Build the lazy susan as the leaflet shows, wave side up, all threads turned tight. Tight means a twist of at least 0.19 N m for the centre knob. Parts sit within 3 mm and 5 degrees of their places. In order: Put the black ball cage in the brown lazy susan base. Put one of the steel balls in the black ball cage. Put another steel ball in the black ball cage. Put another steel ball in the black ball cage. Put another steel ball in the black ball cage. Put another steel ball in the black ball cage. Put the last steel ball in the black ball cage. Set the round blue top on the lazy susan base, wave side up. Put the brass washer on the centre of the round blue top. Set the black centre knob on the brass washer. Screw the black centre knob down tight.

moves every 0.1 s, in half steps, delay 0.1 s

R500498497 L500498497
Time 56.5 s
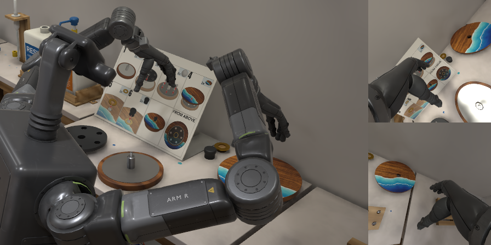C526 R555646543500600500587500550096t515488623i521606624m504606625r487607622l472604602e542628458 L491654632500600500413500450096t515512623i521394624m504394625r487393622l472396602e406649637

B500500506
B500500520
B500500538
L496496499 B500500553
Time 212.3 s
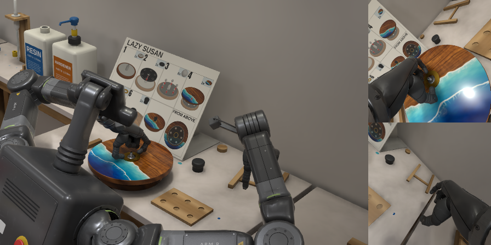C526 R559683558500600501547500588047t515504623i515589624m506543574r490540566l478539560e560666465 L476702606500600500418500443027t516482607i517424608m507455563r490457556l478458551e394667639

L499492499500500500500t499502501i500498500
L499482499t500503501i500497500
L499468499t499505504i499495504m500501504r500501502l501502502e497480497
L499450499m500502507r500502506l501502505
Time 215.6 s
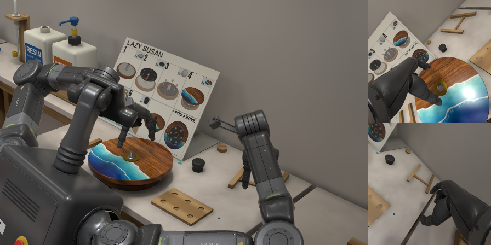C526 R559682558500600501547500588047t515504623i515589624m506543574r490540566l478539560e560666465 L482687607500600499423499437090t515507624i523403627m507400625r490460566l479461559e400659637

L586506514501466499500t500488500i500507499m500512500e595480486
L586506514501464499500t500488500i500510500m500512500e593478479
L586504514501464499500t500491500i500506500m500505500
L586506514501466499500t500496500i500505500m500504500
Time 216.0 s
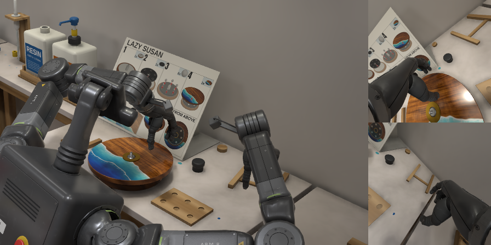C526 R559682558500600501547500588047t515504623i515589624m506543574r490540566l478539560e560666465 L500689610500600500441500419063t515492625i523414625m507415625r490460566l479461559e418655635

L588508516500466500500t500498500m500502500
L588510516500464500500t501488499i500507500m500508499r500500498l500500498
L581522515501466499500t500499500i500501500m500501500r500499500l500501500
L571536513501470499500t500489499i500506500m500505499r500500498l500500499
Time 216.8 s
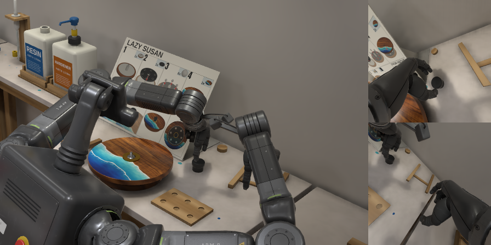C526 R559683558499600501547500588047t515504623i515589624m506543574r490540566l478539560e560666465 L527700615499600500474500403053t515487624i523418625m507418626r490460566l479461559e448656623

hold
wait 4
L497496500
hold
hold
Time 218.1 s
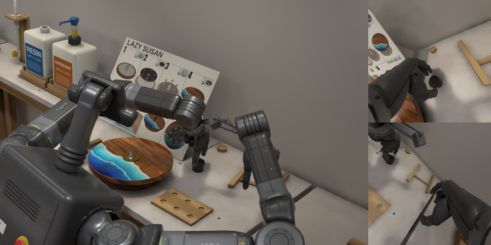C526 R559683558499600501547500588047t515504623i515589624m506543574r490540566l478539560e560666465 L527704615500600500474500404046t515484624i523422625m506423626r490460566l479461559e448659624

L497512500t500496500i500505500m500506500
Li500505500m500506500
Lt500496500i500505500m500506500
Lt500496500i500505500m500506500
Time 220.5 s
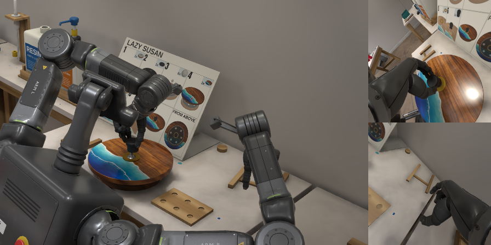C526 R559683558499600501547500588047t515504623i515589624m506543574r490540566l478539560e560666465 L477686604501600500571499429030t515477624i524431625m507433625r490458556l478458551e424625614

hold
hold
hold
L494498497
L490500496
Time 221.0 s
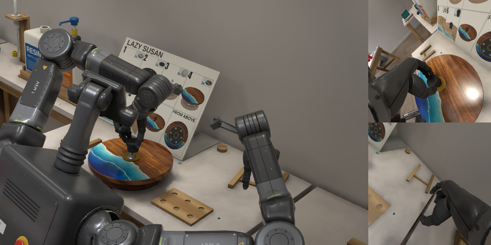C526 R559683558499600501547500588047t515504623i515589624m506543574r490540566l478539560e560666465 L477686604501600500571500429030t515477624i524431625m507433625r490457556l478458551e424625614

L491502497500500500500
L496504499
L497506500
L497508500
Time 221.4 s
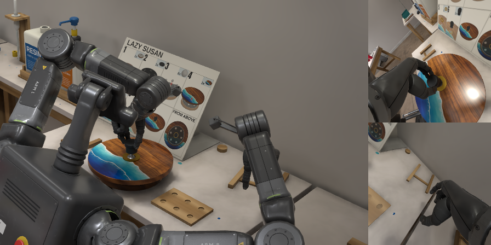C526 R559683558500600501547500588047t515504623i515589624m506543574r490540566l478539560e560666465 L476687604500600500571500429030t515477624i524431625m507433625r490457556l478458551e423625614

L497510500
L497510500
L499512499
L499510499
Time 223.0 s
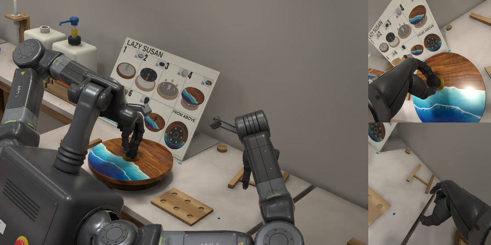C526 R559683558499600501547500588047t515504623i515589624m506543574r490540566l478539560e560666465 L477691605500600500450500413030t514477624i524431625m506432625r490457556l478458551e403639629

L497502497499610499500
L499502496500610500500
L499502496501608499500e449558506
L499502496500606500500
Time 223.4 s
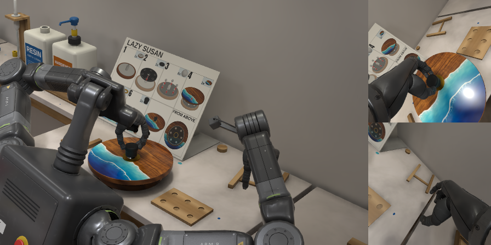C526 R559682558500600501547500588047t515504623i515589624m506543574r490540566l478539560e560666465 L477691605499600500402500481030t513477624i523431625m506432625r490457556l478458551e385660636

L497502497499606499500t503487498i499507499
L497502497499608499500
L497502497500608500500
L499504496500612500500t502487497i499507498e562520516
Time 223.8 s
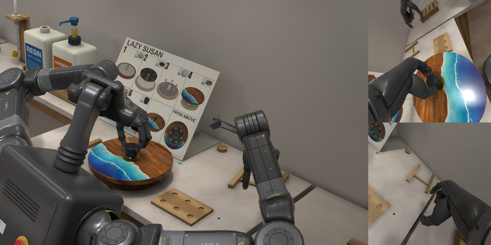C526 R559683558500600501547500588047t515504623i515589624m506543574r490540566l478539560e560666465 L477691605500600500411500545031t514477624i523431625m506432625r490457556l478458551e385666637

L497504497500610500500
L497504497499610501500e588510510
L497504497500610503500
L496502499501610501500e598496497
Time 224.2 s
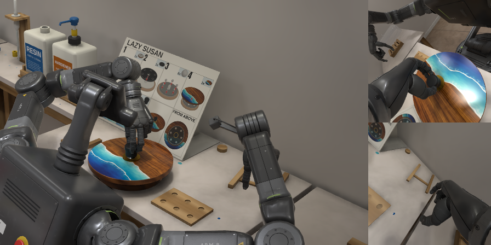C526 R559682558500600501547500588047t515504623i515589624m506543574r490540566l478539560e560666465 L477691604500600500468500595031t514478624i523431625m506432625r490457556l478458551e399669640

L496502499500610500500
L496502499500606500500e592496486
L497502500499570501500
L497502500501530501500
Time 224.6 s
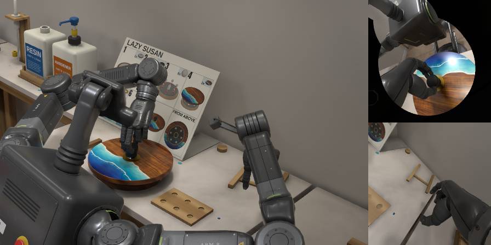C526 R559683558500600501547500588047t515504623i515589624m506543574r490540566l478539560e560666465 L477691604501600500540500592031t515478624i523431625m506433624r490457556l478458551e418668639

hold
L496502501500502500500
hold
hold
L497502500501496501500t500492498i500503499m500504499
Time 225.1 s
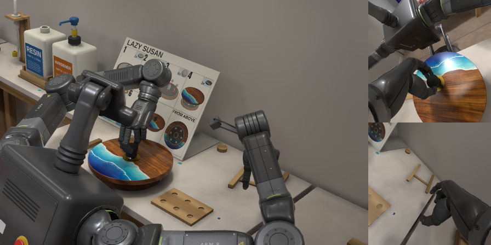C526 R559683558500600501547500588047t515504623i515589624m506543574r490540566l478539560e560666465 L477691604501600499545500589031t515478624i523431625m506433624r490457556l478458551e421668638

L497502500501490501500t500499500i500501500m500501500
L497502503500480500500t500501500i500499500m500499500
L497502503500464500500t500501500i500498500m500498500
L496502501500434500500t501502500i500497500m500498500e444500509
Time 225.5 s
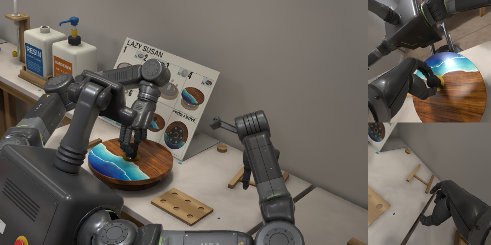C526 R559683558499600501547500588047t515504623i515589624m506543574r490540566l478539560e560666465 L477691604500600500539500592033t515479624i524430625m506432625r490457556l478458551e420668638

L497500500500410500500t501503500i500497500m500498500
L496496501499396499500t501504500i500497500m500497500e402496505
L497498500499392499500t500502500
L496496499499392499500m500496500r500501502l500501501
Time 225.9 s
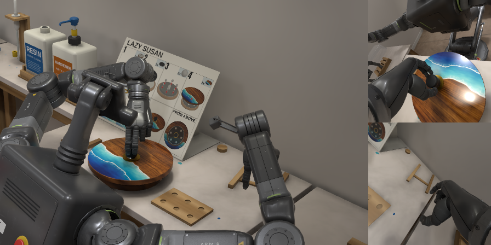C526 R559682558500600501547500588047t515504623i515589624m506543574r490540566l478539560e560666465 L477691604500600500472500596040t515483624i524426625m506428625r490457556l478458551e400668640

L496498499500394500500t500499500i500499500r500502504l500501503e414488488
L497496500500394500500l500501503
L499496499499392499500i500499500r500502507l501502506
L499496496500394497500r500501505
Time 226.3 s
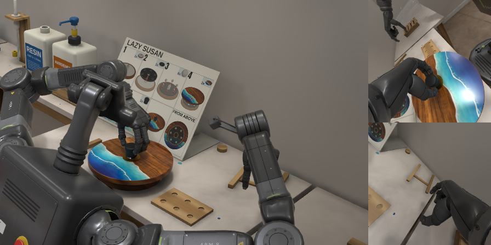C526 R559683558499600501547500588047t515504623i515589624m506543574r490540566l478539560e560666465 L477691605499600500413499550042t515482624i524425625m506425625r490459559l478459553e384665637

L499498496500398500500m500499500r500501504l500500503
L500498497500398500500r500500502l500500502e508458491
L500498497499398499500r500500502l500500502
L500498497499394499500
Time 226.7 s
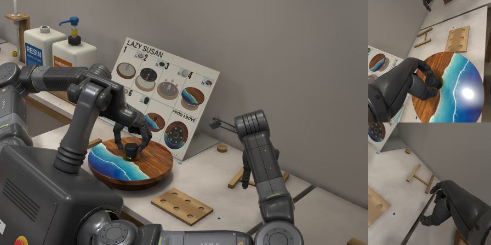C526 R559682558500600501547500588047t515504623i515589624m506543574r490540566l478539560e560666465 L476691604499600500401499488042t515482624i524425625m506424625r490460564l478460558e383660635

L500498497500394500500e582442493
L500498497500392500500
L500496497500392500500
L500496497499390501500e600426461
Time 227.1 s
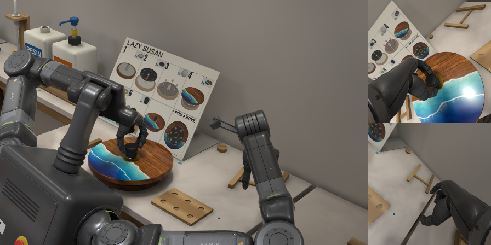C526 R559683558500600500547500588047t515504623i515589624m506543574r490540566l478539560e560666465 L476691604501600500435500424043t515482624i524425625m506424625r490460566l478461559e397648633

L500498497499392501500e593432454
L499498499499392501500
L499498499499394501500e577466461
L500500500500394503500e562458451
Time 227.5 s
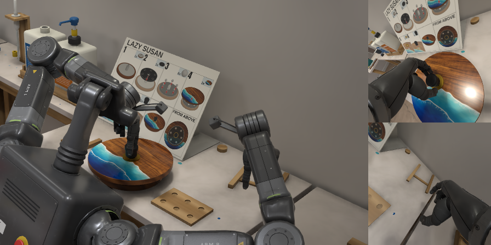C526 R559682558500600501547500588047t515504623i515589624m506543574r490540566l478539560e560666465 L477691604501600499508499400043t515482624i524425625m506424625r490460566l478461559e415635625

L499498499501396501500e547454446
L499496499501428499500
L499496499501468499500
hold
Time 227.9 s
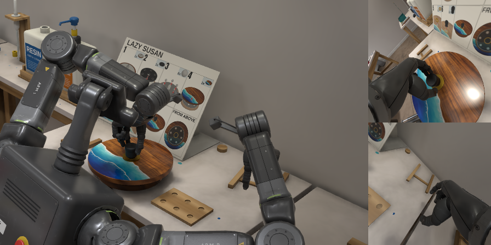C526 R559683558499600501547500588047t515504623i515589624m506543574r490540566l478539560e560666465 L477691604500600500570500429043t515482624i524425625m506424625r490460566l478461559e426627616

hold
hold
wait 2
L497500500499500499500
hold
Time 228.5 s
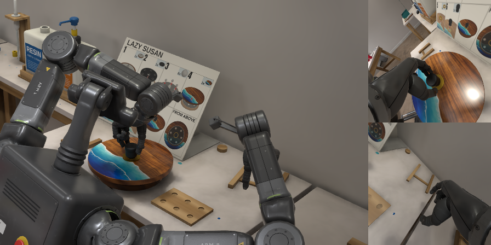C526 R559683558499600501547500588047t515504623i515589624m506543574r490540566l478539560e560666465 L477691604500600500571500429043t515482624i524425625m506424625r490460566l478461559e426627616

hold
hold
L499498499500502500500t500496500i500503500m500504500
L499498499500504500500t500495500i500504500
L497498500500508500500i500501500m500504500
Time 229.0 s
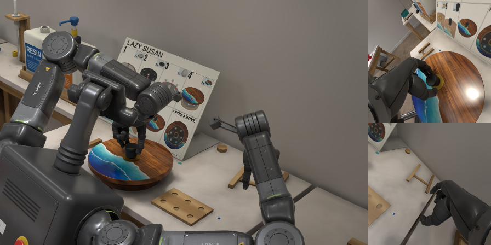C526 R559683558499600501547500588047t515504623i515589624m506543574r490540566l478539560e560666465 L477691604500600500570500429042t515482624i524425625m506425625r490460566l478461559e425627616

L499498501500510500500t500496500i500499500m500499500
L500498500500516500500t499497500m500499500
L499498499500526500500t500501500i500500501m500500501
L496498499500556500500t500497500i500503500m500503500e473504513
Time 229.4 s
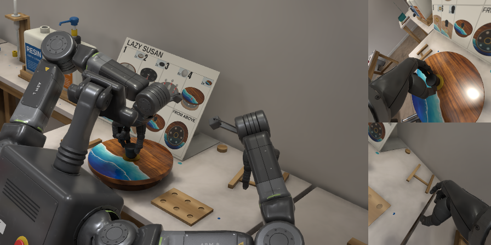C526 R559683558500600501547500588047t515504623i515589624m506543574r490540566l478539560e560666465 L477691604500600500565500424036t515477624i524425625m506426625r490460566l478461559e425628616

L496498501500588500500t501492498i499506499m500506498r500500497l501500497
L496498501501604499500t501488497i499507498m500507497
L497500500501608499500t500489497i499507499m500507498r500500497e424534541
L499498499500608500500t500488497i500507499m500507499r500500497l501499498e420554551
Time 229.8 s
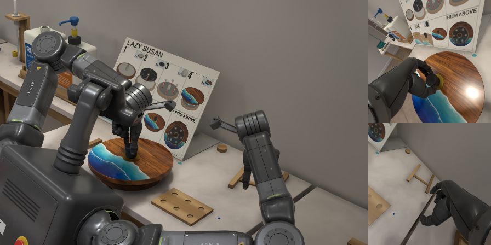C526 R559682558499600501547500588047t515504623i515589624m506543574r490540566l478539560e560666465 L477691604500600500506500400032t516475624i523427625m506428625r490460563l479461557e412632623

L499498499500608500500l501499498
L499498499500606500500r500500497l500500498e419600560
L499498499500608500500m500507498r500500497l500500498
L499500499500608500500
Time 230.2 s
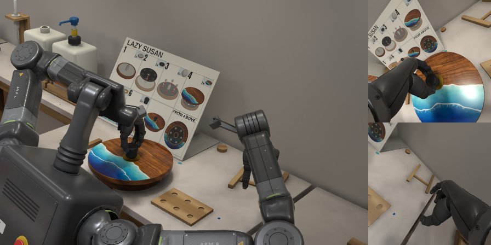C526 R559682558500600501547500588047t515504623i515589624m506543574r490540566l478539560e560666465 L476691604500600500443500418032t514474624i524427625m506428625r490460561l479460555e399644632

L499498499500608500500t503488497r500499497l500499498
L499498499500606500500
L499498499500606500500e466550506
L500498497501604499500r499499499l500499499
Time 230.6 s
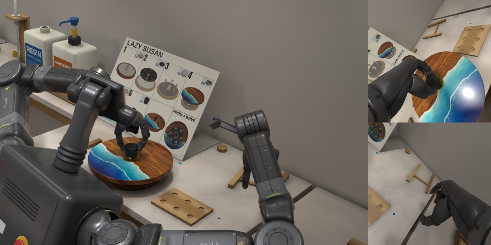C526 R559682558500600501547500588047t515504623i515589624m506543574r490540566l478539560e560666465 L476691604499600500402499481032t515475624i524428625m506429625r490459557l479459552e385661636

L500498497501604499500
L500498497500606500500
L501500496500608500500t501487497i499505499r500498499e561516515
L501500496500608500500
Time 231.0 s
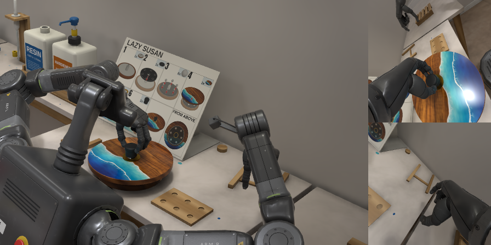C526 R559682558500600501547500588047t515504623i515589624m506543574r490540566l478539560e560666465 L477691605500600500420500560032t516475624i524428625m506429625r490458557l478458552e390669639

L501498496500610500500
L501500496501610501500e600506506
L500500494501610501500e600490497
L500498494501610501500
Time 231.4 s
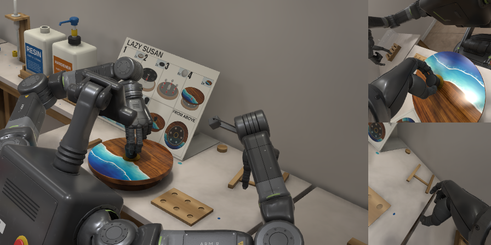C526 R559683559500600500547500588047t515504623i515589624m506543574r490540566l478539560e560666465 L477691605501600500485501599032t516476624i523428625m506430625r490457556l478458551e408669640

L499498496501606501500e600494486
L499498496501576501500
L499498496503534503500
Lt498486497m500504499
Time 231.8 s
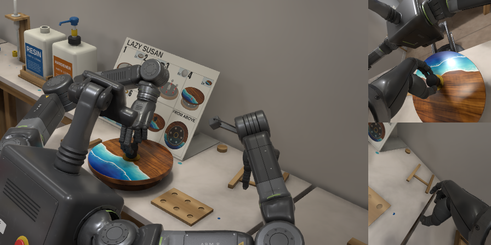C526 R559683558499600500547500588047t515504623i515589624m506543574r490540566l478539560e560666465 L477691604501600499544501590032t517476624i523428625m506430625r490457556l478458551e421669638

hold
hold
L497498497503496500500t499492498i500503499m500502499
L497498497503490500500t500499500i500501500m500501500
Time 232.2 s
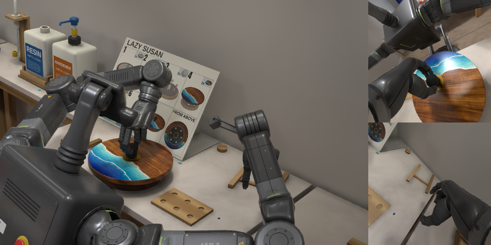C526 R559682558500600501547500588047t515504623i515589624m506543574r490540566l478539560e560666465 L477691604500600499545501589032t516476624i523428625m506430625r490457556l478458551e422669638

L497498497501480501500t501501500i500499500m500499500
L497500497501464501500t501501500i500498500m500498500
L497500500501434501500t501501500i500497500m500497500e444500509
L496500501501408501500t501501500i500496500m500497500
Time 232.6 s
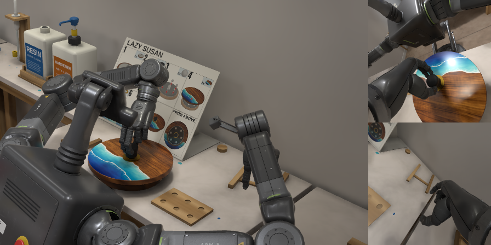C526 R559683558499600501547500588047t515504623i515589624m506543574r490540566l478539560e560666465 L477691604501600499532500595035t516479624i524428625m506429625r490457556l478458551e418669639

L494498500500396500500t501501500i500498500e405496505
L494498500500394500500
L494496500500392500500i500501500m500499500
L497498500500392500500t500501500m500499500e416490488
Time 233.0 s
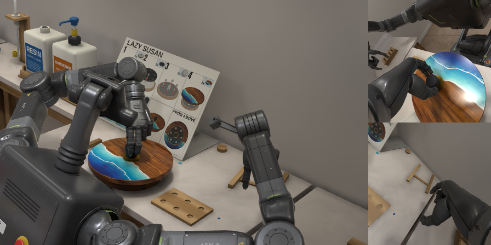C526 R559682558500600501547500588047t515504623i515589624m506543574r490540566l478539560e560666465 L477692604500600500464500593040t517481624i524425625m506426625r490457556l478458551e400668640

L499498499500392500500t499501500m500499500r500500503l500502504
L497498497500394497500i500499500m500499500r500501504l500501503
L497498497499396499500r500502507l501503504e462478485
L499498499499398499500t499501500r500501504l501501504
